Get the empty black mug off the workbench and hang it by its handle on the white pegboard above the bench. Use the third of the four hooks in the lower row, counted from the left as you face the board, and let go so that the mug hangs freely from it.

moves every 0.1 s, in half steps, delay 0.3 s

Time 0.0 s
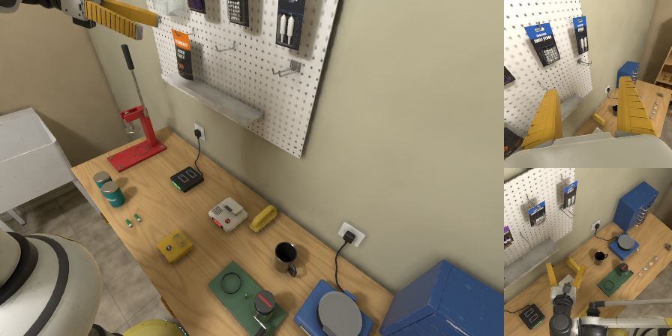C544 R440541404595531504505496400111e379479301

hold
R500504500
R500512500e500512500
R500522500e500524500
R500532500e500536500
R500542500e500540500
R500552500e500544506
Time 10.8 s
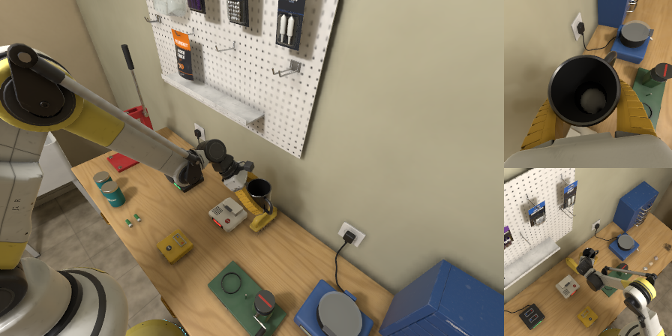C544 R512664377565576490483501401078e420546330

R439430545502490494500
R439430548502490494500
R436428548504492495500
R436428548504490495500
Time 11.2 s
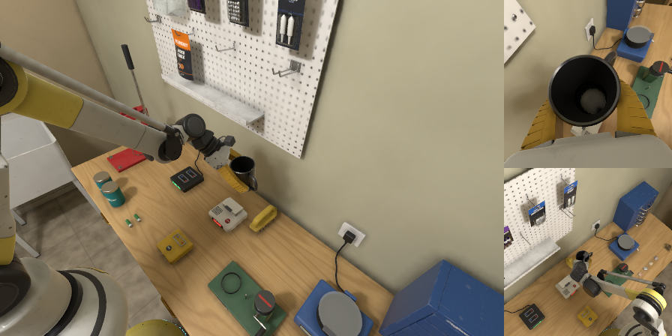C544 R498648387567574495489503401078e407537324

R439430548504490495500
R439426548504490495500
R440428546504490495500
R439428548504490495500
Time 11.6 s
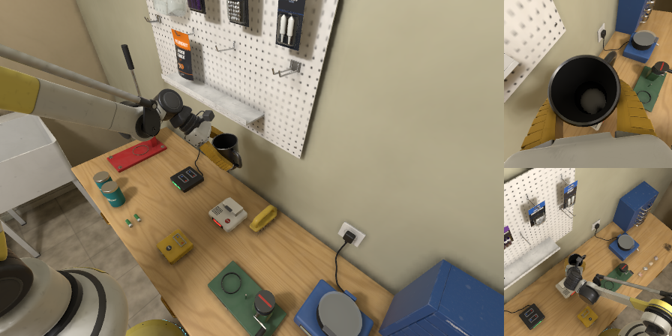C544 R483630399570572502497506400078e394531316

R440426549504488495500
R440424549505488494500
R442426548505488494500
R443424549505488494500
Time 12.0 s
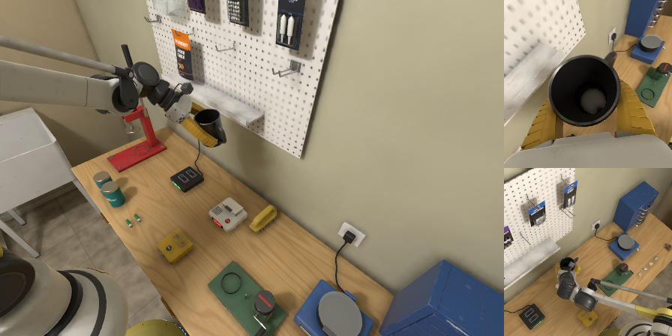C544 R471616409571570508504508400078e388529311

R446422552506488492500
R449424554508488494500
R455424556508488494500
R467424558506486492500
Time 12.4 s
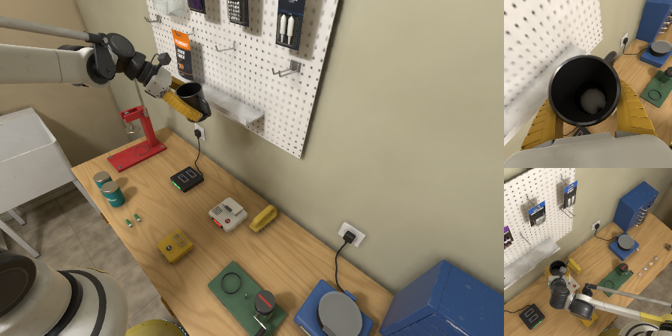C544 R458599420573566517513511401078e384527306

R477426564506486492500
R500438568508488494500
R520450569508492494500
R535468561504494495500
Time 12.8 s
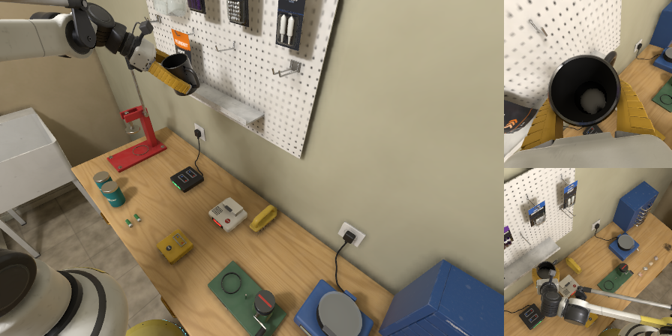C544 R449581434574561528524515404078e382527307

R540482552503496497500
R533488535
R523494522
R511498509
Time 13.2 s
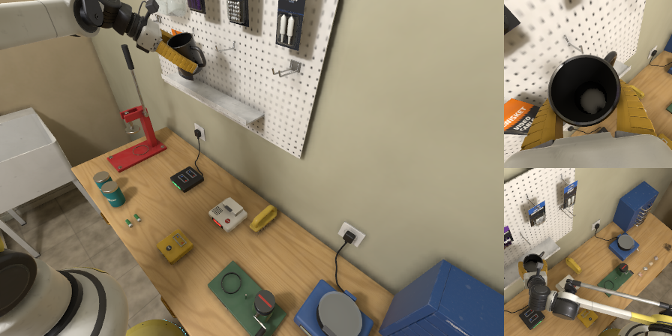C544 R454573446574558533528517406078e384529314

hold
hold
R506500505
R514502514
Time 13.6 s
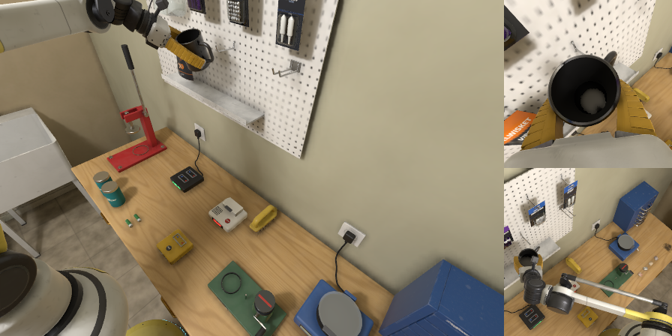C544 R458572451574558534529518406078e386531320

R522502524
R528502529
R530500530
R530500530500500497500
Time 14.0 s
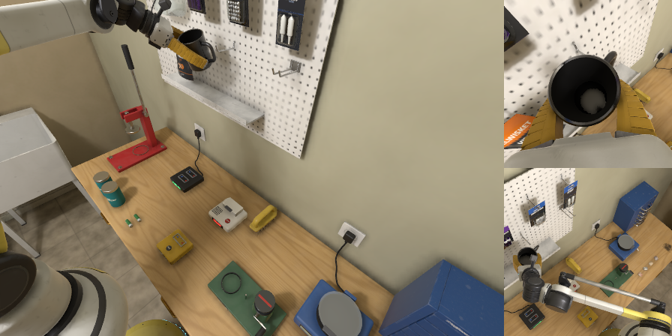C544 R460573453574558534529518406078e387532322

R525504523494500492500
R518510515487500487500
R513516506483500480500
R511518499478502476500
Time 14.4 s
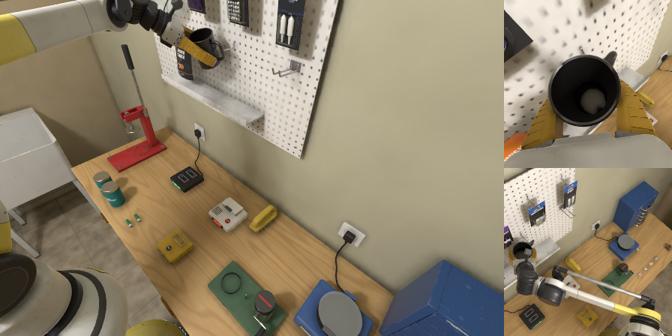C544 R466573460575557533529516406078e389536329

R509518495474502475500
R509518492471502476500
R512516489472504477500
R512514486472504477500
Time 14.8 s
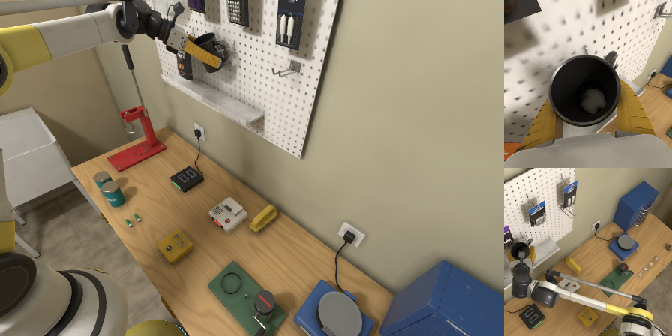C544 R470577461583549525530498404078e390539336

R510512488474504475500
R512510489474504475500
R513508487474504475500
R514508486474502475500
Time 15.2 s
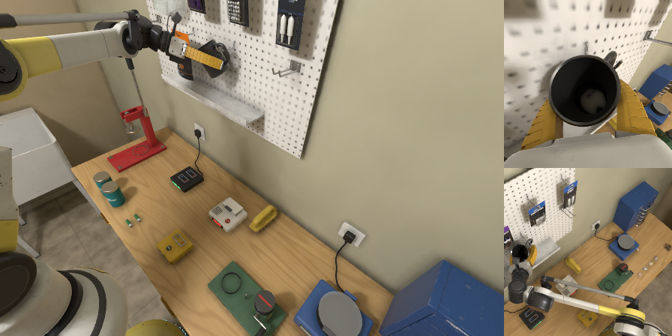C544 R473581458593535513524470408078e390543342

R513504485474502475500
R513504485474504475500
R513502487475504477500
R513502487478504476500
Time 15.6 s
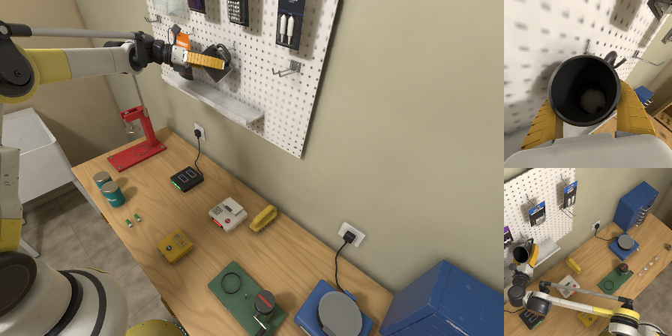C544 R475583456598521506516450415078e390546345

R512502486481504479500
R509504489484502484500
R505502494489500491500
R503502497494500495500
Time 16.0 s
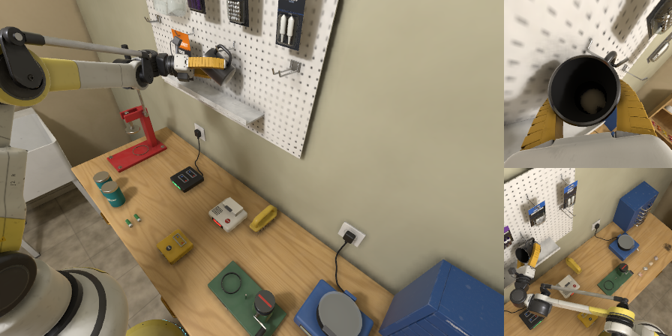C544 R478583452600501501502433426078e392549349

hold
hold
R500502500501500498525
hold
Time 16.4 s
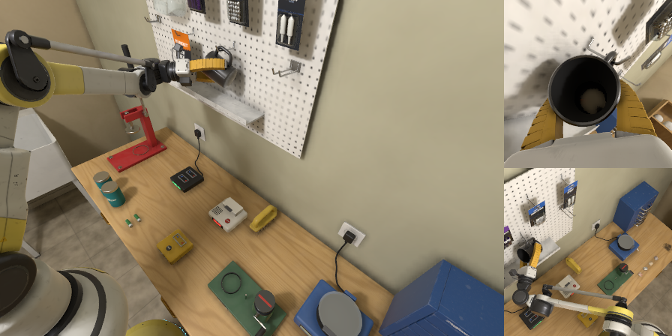C544 R479584451600496501498428430078e392550350

hold
hold
hold
hold
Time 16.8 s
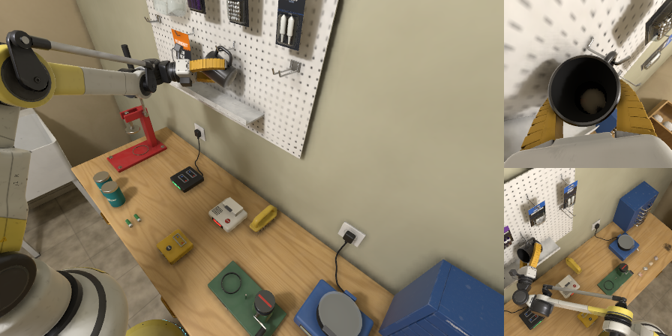C544 R479584451600496501498428430085e392550350

hold
hold
hold
R490500499
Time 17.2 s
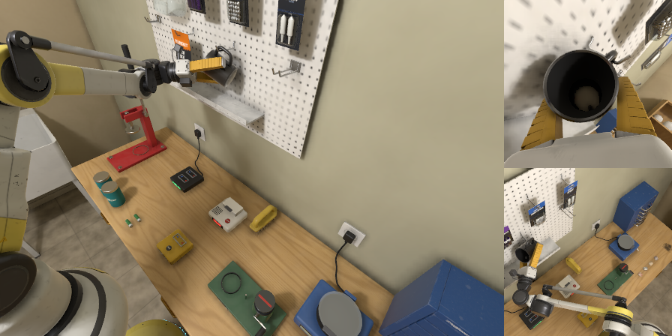C544 R479584451600496501498429430106e392550350

R480502499
R462502499
R448502500
R435502493
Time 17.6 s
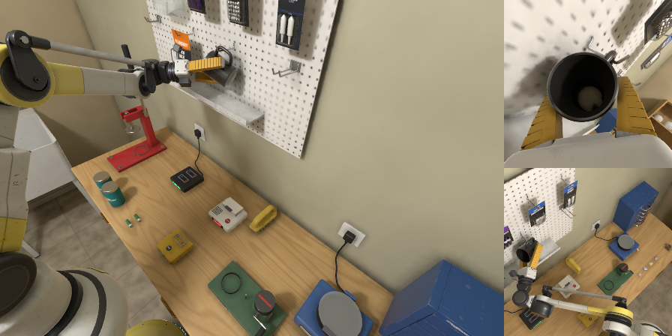C544 R478584451600496501498429430106e392550350

R429502485
R424500473
R423500461
R429500456
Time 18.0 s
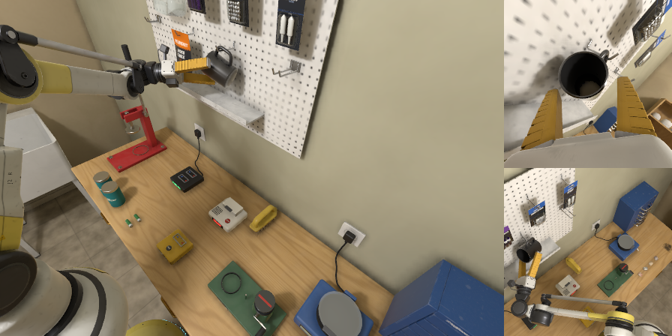C544 R466585450600496501498429430106e388548349

R437502457
R453502469
R471500481
R489500491
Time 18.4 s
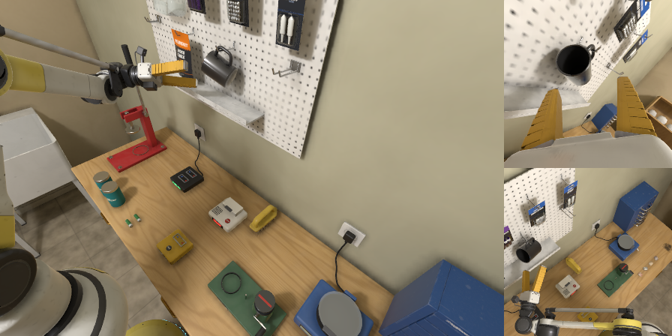C544 R448585441600495502498429430106e380542342

R497500497
hold
hold
hold
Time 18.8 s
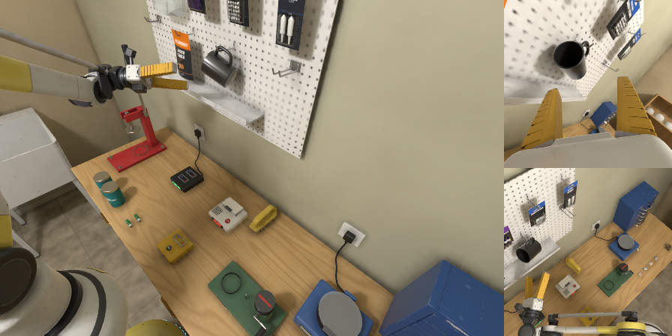C544 R444585438600496501498429430106e379541340

hold
hold
hold
hold
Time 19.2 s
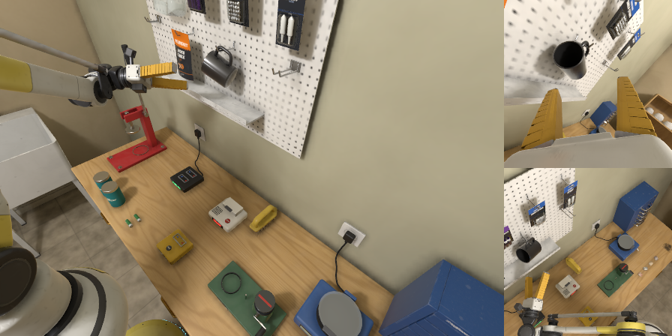C544 R444585438600496501498429430106e379541340

hold
hold
hold
hold
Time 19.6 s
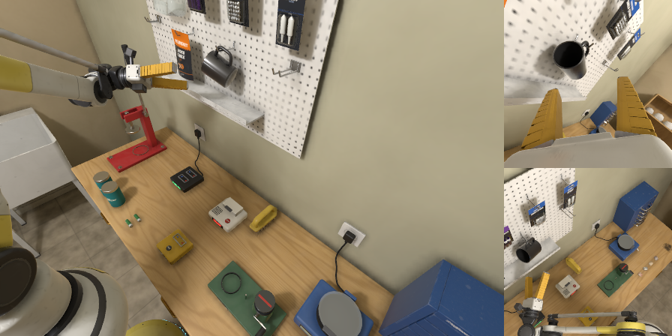C544 R444585438600496501498429430106e379541340

done
